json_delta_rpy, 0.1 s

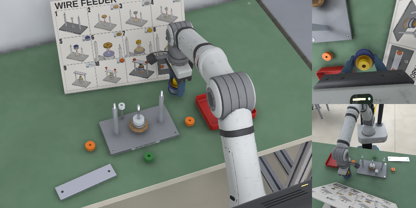R 647 -212 895, 0 0 -100, 96 -26 0, 54. Camera -191 506 2099, 52 -39 -76, -59 -81 2

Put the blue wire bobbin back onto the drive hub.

{"arm": {"position": {"x": -1.3, "y": 3.4, "z": 19.8}, "grip": 0.40}}
